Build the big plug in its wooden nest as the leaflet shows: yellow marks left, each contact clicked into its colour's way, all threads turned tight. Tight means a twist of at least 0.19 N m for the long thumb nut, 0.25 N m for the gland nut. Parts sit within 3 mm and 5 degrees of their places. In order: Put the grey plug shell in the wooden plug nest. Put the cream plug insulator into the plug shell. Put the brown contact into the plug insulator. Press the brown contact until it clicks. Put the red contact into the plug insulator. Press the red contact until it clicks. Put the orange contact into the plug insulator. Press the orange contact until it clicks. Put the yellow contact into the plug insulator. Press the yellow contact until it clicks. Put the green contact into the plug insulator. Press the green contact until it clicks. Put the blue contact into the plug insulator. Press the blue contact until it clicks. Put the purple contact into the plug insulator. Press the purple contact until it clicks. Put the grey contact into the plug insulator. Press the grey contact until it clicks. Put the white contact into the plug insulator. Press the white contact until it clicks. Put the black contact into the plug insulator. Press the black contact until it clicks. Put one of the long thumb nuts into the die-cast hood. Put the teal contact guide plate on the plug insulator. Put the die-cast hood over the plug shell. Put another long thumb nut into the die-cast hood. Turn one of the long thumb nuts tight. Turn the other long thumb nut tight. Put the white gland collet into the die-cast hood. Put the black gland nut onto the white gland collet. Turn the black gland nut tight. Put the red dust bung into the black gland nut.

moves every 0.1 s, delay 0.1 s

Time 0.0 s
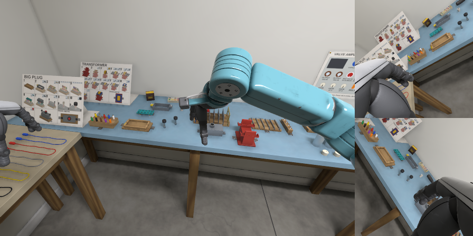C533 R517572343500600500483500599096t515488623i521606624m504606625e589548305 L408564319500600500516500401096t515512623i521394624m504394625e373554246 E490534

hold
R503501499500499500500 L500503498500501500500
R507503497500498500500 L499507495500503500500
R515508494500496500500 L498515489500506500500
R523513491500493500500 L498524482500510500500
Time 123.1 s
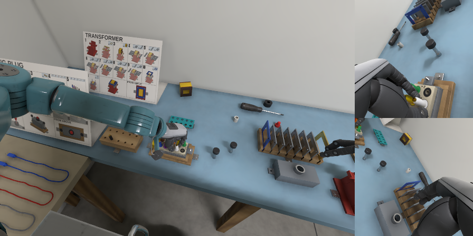C548 R604594288501600500474500597096t515488623i521606624m504606625e633536197 L500626327500600500418500443008t515470625i516437625m507456571e413549312 E515548

L500494500m500500502
L500488500m500500502
L495485496
L490485493500501500500i500501500
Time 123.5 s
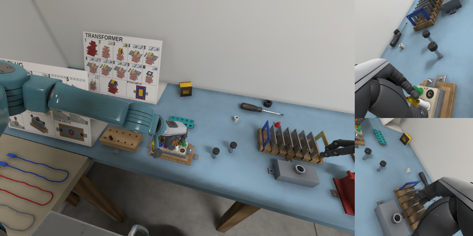C548 R604594288500600500474500597096t515488623i521606624m504606625e633536197 L499622326500600500418500443009t515470625i515435625m507456574e411547311 E515548

L490494493
L493504495
L497510497
L498513499i500501500
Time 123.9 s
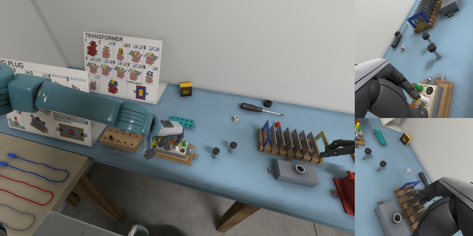C548 R604594288501600500474500597096t515488623i521606624m504606625e633536197 L497620325501600501417501444009t515470625i515436625m507456574e407547310 E515548

L497513498i500501500
hold
Li500500501
L497512498498500502500
hold
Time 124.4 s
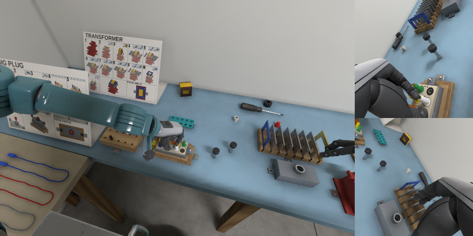C548 R604594288501600500474500597096t515488623i521606624m504606625e633536197 L497620325502600502417503444008t515470625i515437625m507456574e407547310 E515548

L497511498
L498504499i500499501
L500496500e504490504
L499492501
L495489502
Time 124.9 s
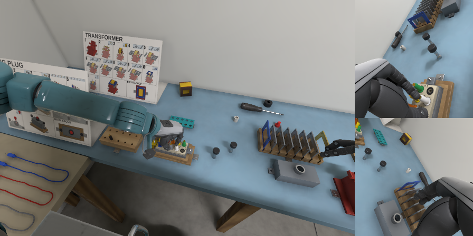C548 R604594287500600500474500597096t515488623i521606624m504606625e633536197 L496618325500600500417500444009t515470625i515436626m507456574e408544310 E515548

L481493505
L467498508i500500499
L456501512
L450502513
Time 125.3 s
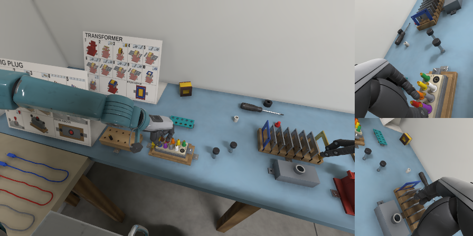C548 R604594288500600500474500597096t515488623i521606624m504606625e633536197 L484617328500600500417500444008t515470625i515436625m507456574e397541304 E515548

L448503513
L449502513
L449502514
L449502514
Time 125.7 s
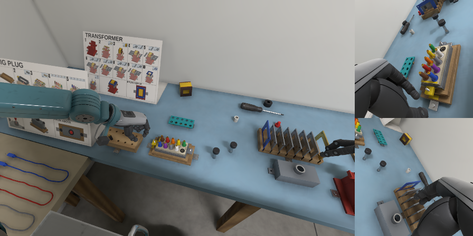C548 R604594288500600500474500597096t515488623i521606624m504606625e633536197 L462618334501600500418500443009t515470625i515436625m507456574e384538291 E515548

L449502513
L450503512
L455505511
L463508510
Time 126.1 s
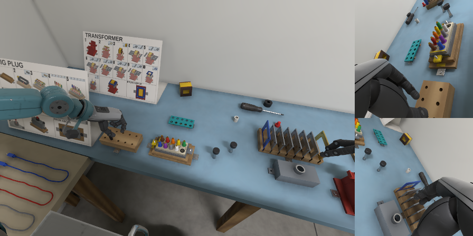C548 R604594288500600500474500597096t515488623i521606624m504606625e633536197 L441619339501600500418500443009t515470625i515436625m507456574e377539280 E515548

L477516506
L490523503
L498522501
L500516500
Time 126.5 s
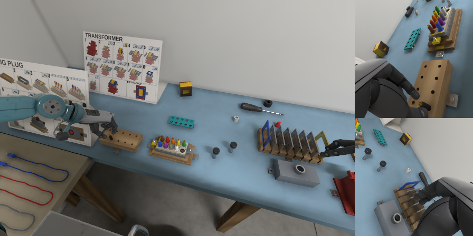C548 R604594287501600500474500597096t515488623i521606624m504606625e633536197 L434627341500600500417500444009t515470625i515436625m507456574e377541281 E515548

L500509500
hold
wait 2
Lt500494500i500504501
hold
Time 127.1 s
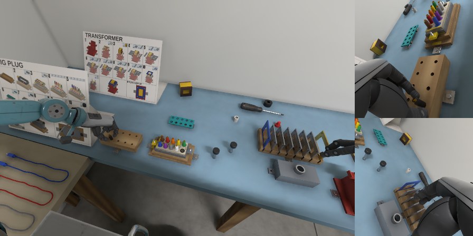C548 R604594288501600500474500597096t515488623i521606624m504606625e633536197 L434629341500600500417500444008t515470625i515436625m507456574e378541282 E515548

Lt500494500i500505500
Lt500494500i501508500
Lt500495500i501507500
Lt501497499i501504499
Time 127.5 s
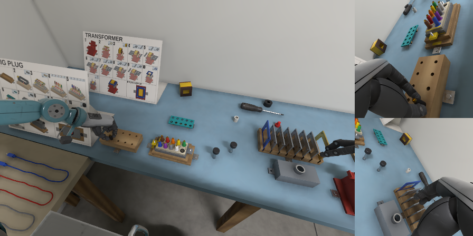C548 R604594288501600500474500597096t515488623i521606624m504606625e633536197 L434629341500600500417500444000t515464625i516441627m507456574e378541282 E515548

Lt501494498i501506497m500500498
Lt501494497m500500497
L500497500t500490497i501509497m500500497
L500492500m500500497
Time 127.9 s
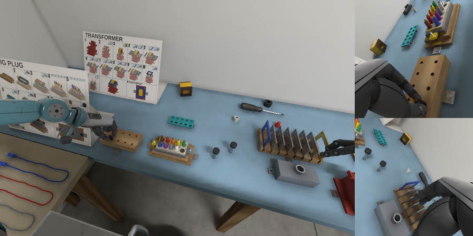C548 R604594288501600500474500597096t515488623i521606624m504606625e633536197 L434629341500600500417500444000t515464625i516442626m507456572e378541282 E515548

L500483500
L500473500t501492498m500500497
L501464500
L501457499m500500497
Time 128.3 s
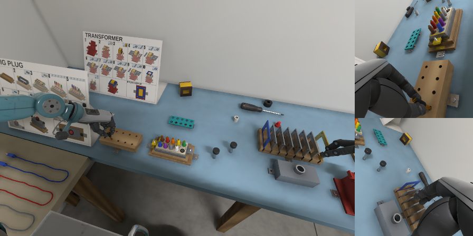C548 R604594288501600500474500597096t515488623i521606624m504606625e633536197 L435620341500600500417500444000t514463625i516442626m507456569e375539277 E515548

L511461497
L528474494
L542487492
L549495490
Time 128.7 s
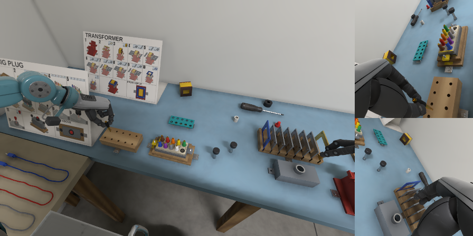C548 R604594288501600500474500597096t515488623i521606624m504606625e633536197 L445606339500600500417500444000t514463625i516442626m507456567e376538278 E515548

L551499489
L551500489
L551500489e524496533
L551500489e528496534
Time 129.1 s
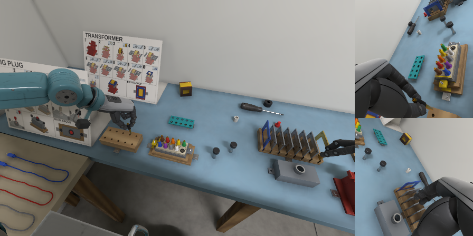C548 R604594288501600500474500597096t515488623i521606624m504606625e633536197 L464606335500600500417500444000t514463625i516442626m507456567e384537291 E515548

L551500489e532498534
L551500489
L550500489
L550500489
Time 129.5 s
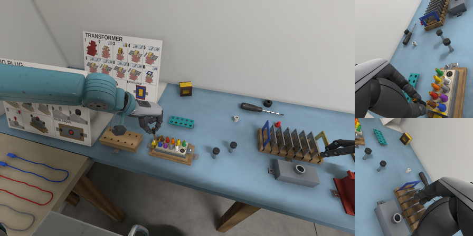C548 R604594287501600500474500597096t515488623i521606624m504606625e633536197 L486606330500600500417500444000t514463625i516442626m507456567e399537305 E515548

L546502490t502491498
L537506492
L524513495e525508511
L511521497
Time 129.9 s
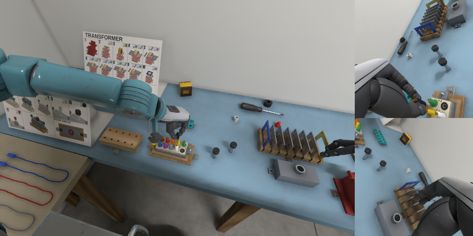C548 R604594288501600500474500597096t515488623i521606624m504606625e633536197 L504608326500600500417500444000t515463625i516442626m507456567e414540313 E515548

L503523499
L499519500
L499512500
hold
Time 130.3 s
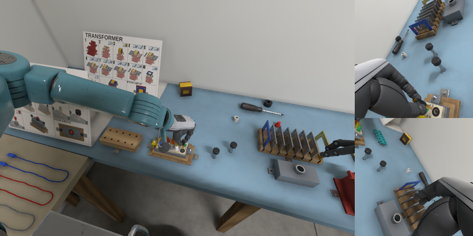C548 R604594288501600500474500597096t515488623i521606624m504606625e633536197 L505616326500600500417500444000t515463625i516442626m507456567e416545314 E515548

hold
hold
L500503501
L499506501
